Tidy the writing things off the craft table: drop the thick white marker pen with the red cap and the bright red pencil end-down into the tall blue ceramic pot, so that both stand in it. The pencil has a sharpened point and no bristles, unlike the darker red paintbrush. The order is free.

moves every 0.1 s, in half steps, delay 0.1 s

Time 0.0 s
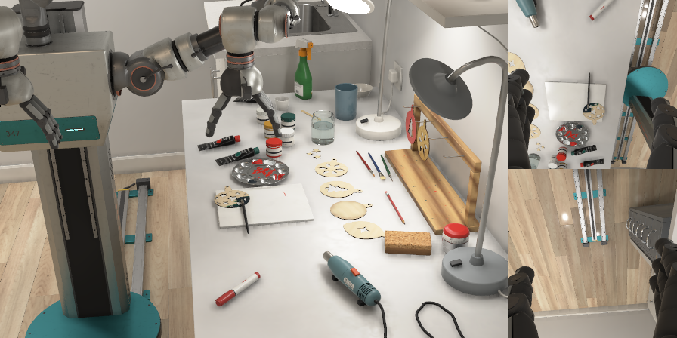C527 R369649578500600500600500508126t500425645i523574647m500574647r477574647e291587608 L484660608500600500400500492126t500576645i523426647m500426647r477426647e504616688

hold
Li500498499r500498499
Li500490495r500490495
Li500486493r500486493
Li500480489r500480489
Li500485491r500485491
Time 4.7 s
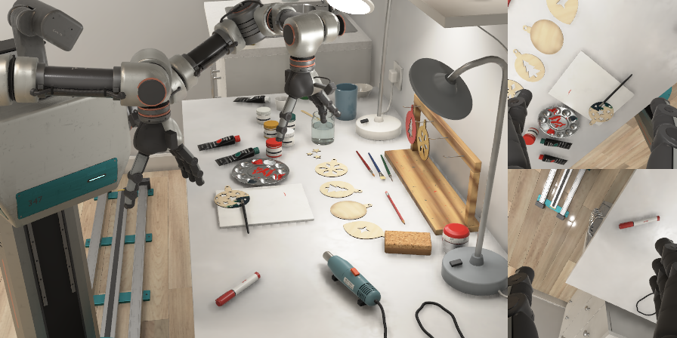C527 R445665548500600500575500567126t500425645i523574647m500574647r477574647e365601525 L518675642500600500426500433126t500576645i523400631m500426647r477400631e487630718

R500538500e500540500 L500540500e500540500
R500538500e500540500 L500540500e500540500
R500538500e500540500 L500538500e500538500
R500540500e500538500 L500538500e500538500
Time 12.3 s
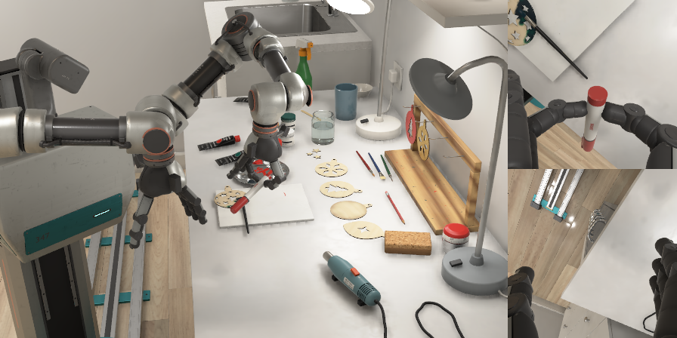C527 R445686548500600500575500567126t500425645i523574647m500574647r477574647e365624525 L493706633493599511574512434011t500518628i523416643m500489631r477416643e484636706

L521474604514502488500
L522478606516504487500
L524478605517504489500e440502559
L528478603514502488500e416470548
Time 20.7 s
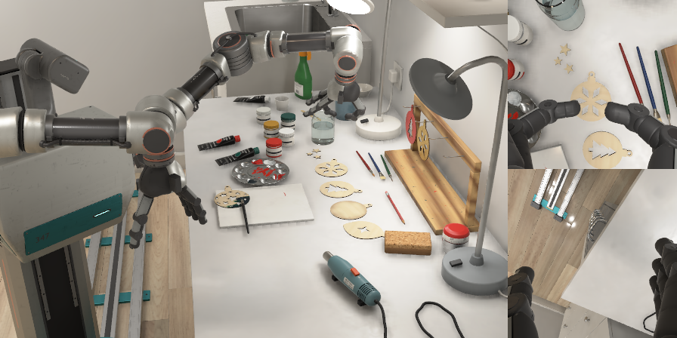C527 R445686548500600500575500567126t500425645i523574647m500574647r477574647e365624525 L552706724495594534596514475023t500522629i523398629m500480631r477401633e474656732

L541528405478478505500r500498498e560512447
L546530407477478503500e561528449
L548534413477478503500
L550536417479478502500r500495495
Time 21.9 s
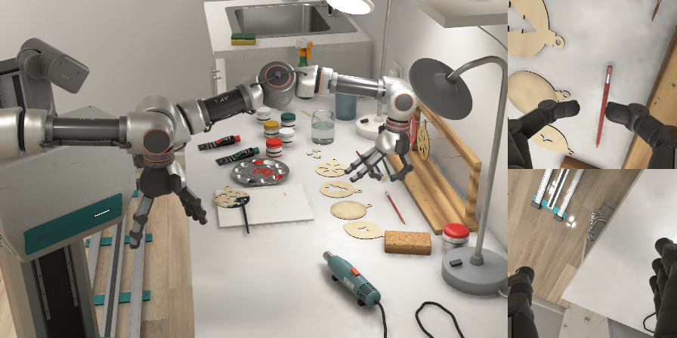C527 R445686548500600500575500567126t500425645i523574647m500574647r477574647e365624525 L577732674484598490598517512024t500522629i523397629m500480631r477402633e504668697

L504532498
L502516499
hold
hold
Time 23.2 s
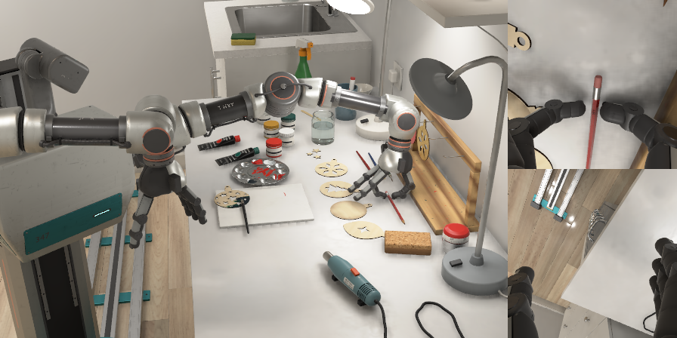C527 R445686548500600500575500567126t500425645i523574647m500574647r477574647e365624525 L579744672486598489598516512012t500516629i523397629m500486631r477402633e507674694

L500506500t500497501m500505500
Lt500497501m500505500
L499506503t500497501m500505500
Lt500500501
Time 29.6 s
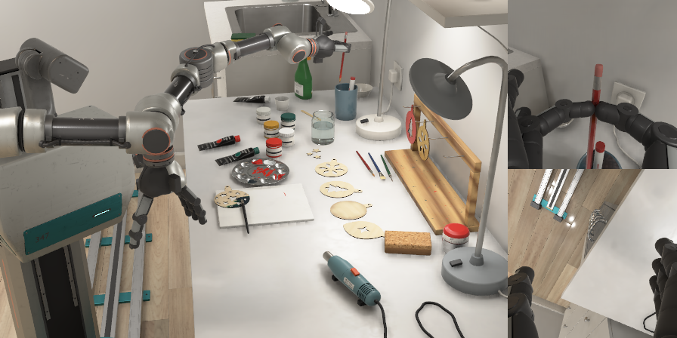C527 R445686548500600500575500567126t500425645i523574647m500574647r477574647e365624525 L565682827578514561562501421000t500512629i523422645m500495631r477422645e446673752

L501574502
L502576499
L502568499
L500558500
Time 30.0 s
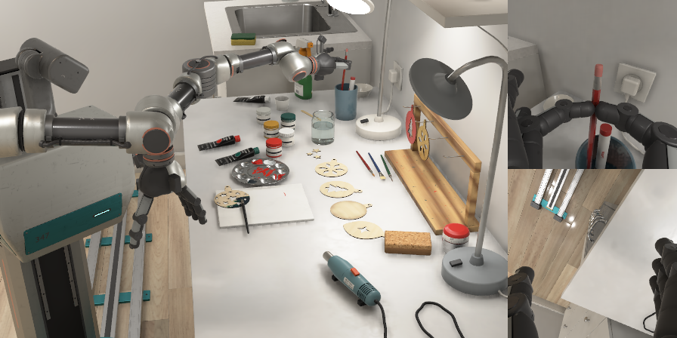C527 R445686548500600500575500567126t500425645i523574647m500574647r477574647e365624525 L566698828578513561562501421000t500512629i523422645m500495631r477422645e447683753

L499540498
L499526498t500494496m500507496
L500514500t500498499m500502499
L500506500t500501500m500499500
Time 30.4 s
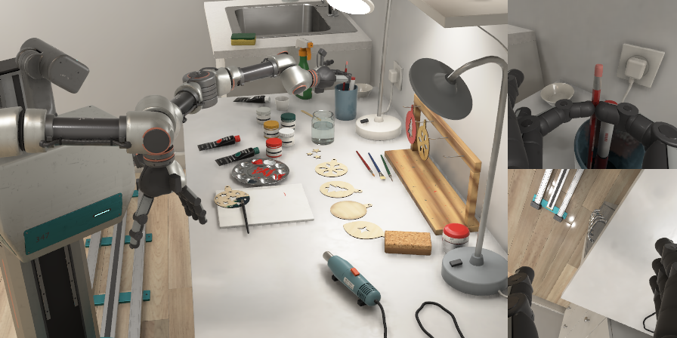C527 R445686548500600500575500567126t500425645i523574647m500574647r477574647e365624525 L566708827578514561562500421000t500512629i523422645m500495631r477422645e447691753

L500502500t500502500m500499500
L498502501t500502500m500498500
Lt500503500m500497500
L500502500t500506500i500492496m500492500r500492496
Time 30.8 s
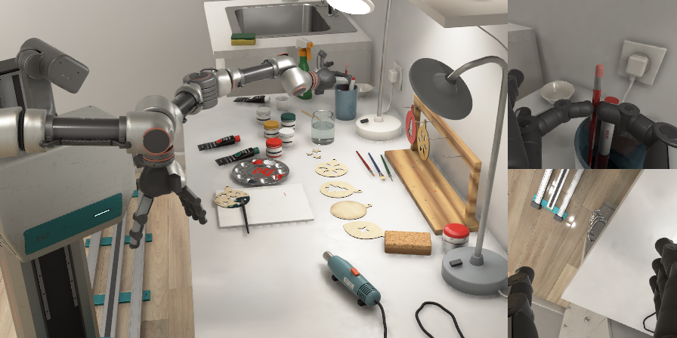C527 R445686548500600500575500567126t500425645i523574647m500574647r477574647e365624525 L566709828578514561562501421002t500513629i523422645m500493631r477422645e447691753

Lt500510500i500484491m500487499r500486492
Lt500515501i500484490m500484499r500483490
Lt500512501i500485490m500487500r500487491
Lt500506501i500490493m500492500r500489492
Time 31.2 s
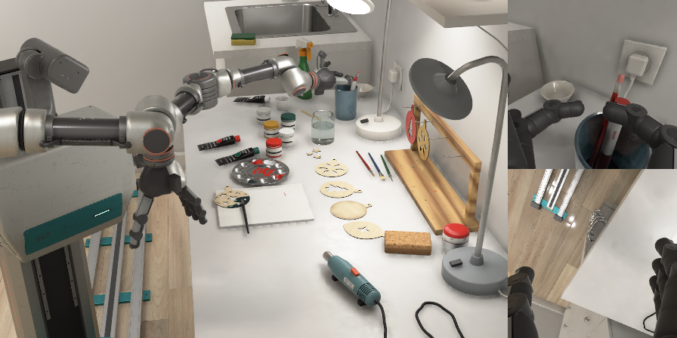C527 R445686548500600500575500567126t500425645i523574647m500574647r477574647e365624525 L566709828578514561562501421022t500522629i523409638m500482631r477410639e447691753

Li500493495r500492494
Lt500500499i500497497r500494495
hold
L495498498501500502500i500498498
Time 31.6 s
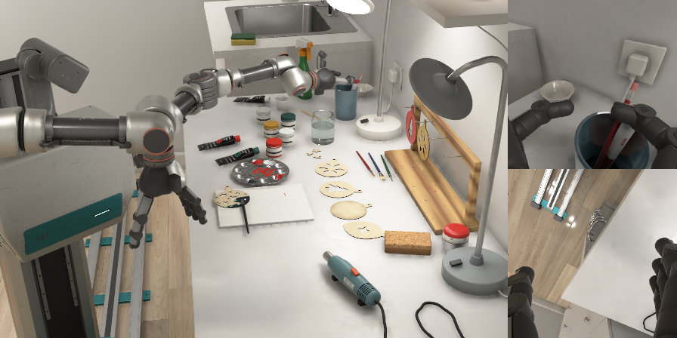C527 R445686548500600500575500567126t500425645i523574647m500574647r477574647e365624525 L566709828578514561562500421036t500528629i523399631m500474631r477398630e447691753

L486492493499500503500i500496496
L475484487497500503500i500496496e465498510
L465478482498500505500r500497498e449496512
L458472476497502508500t500506501i500496496m500494500e443484513
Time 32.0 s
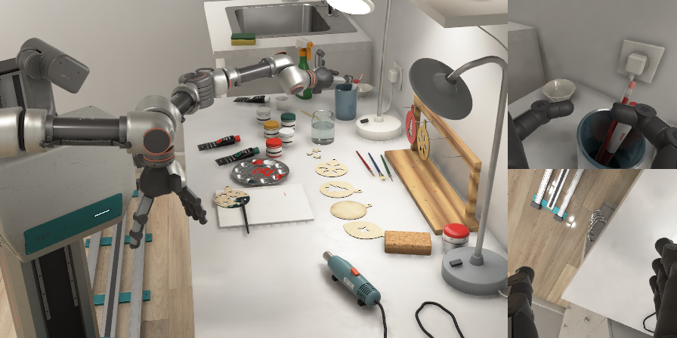C527 R445686548500600500575500567126t500425645i523574647m500574647r477574647e365624525 L563708826577516561562501422036t500528629i523400632m500474631r477401632e442691755

L451466470495502509500t500510506i500496496m500488507r500496496e437472511
L446462468495500509500t500514513m500484515r500498498e434462508
L441460468496500510500t500517515m500483514e435458505
L447464470496500510500t500519510m500484508
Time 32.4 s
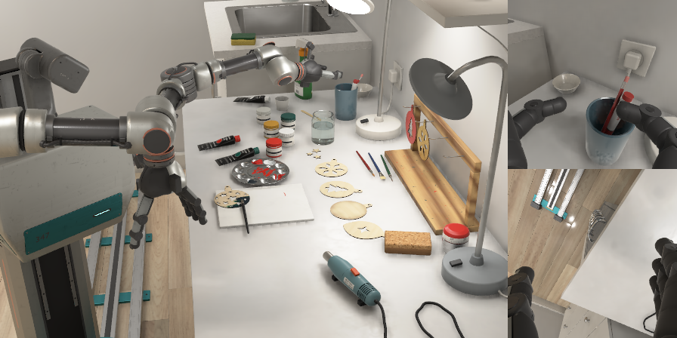C527 R445686548500600500575500567126t500425645i523574647m500574647r477574647e365624525 L552701820576522561562502421055t500536634i523400632m500463638r477398629e429686757

L454470473495500509500t500519505m500483503
L463476479494502507500t500519502m500482501
L472482485t500518501m500481500
L484488492499500503500t500517500m500485500
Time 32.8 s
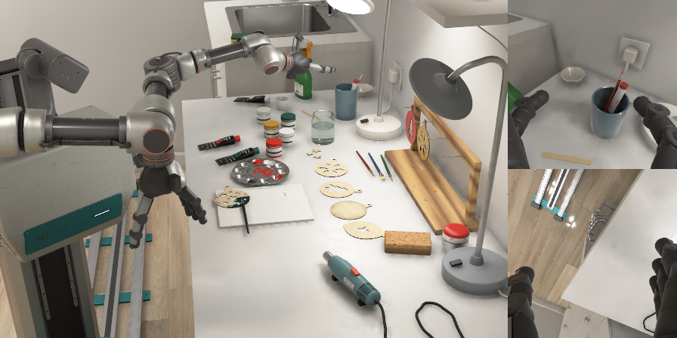C527 R445686548500600500575500567126t500425645i523574647m500574647r477574647e365624525 L541694814575529560561504421100t500559645i523400632m500441647r477398629e418678757

L494496496499500503500t500511499
L499500498
hold
hold
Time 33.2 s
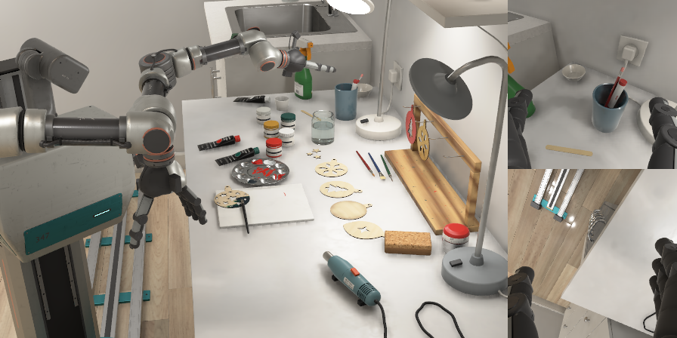C527 R445686548500600500575500567126t500425645i523574647m500574647r477574647e365624525 L539692813574531559561504421126t500574645i523400632m500426647r477398629e415676757

hold
hold
hold
hold
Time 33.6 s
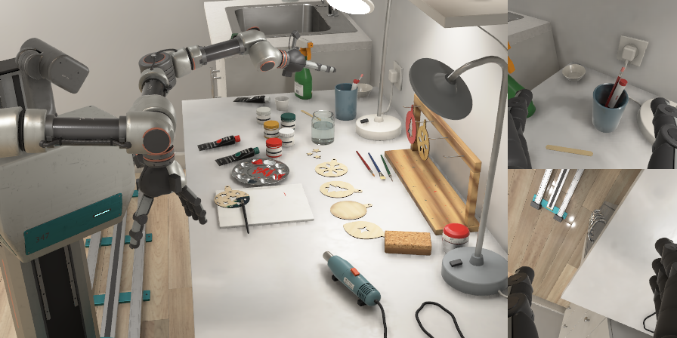C527 R445686548500600500575500567126t500425645i523574647m500574647r477574647e365624525 L539692813574531559561504421126t500576645i523400632m500426647r477398629e415676757

hold
hold
hold
hold
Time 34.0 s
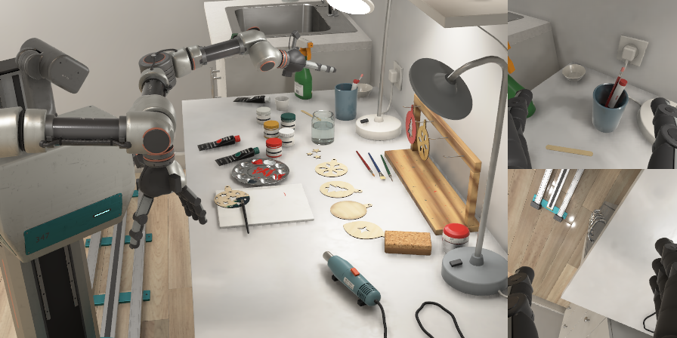C527 R445686548500600500575500567126t500425645i523574647m500574647r477574647e365624525 L539692813574531559561504421126t500576645i523400632m500426647r477398629e415676757

done
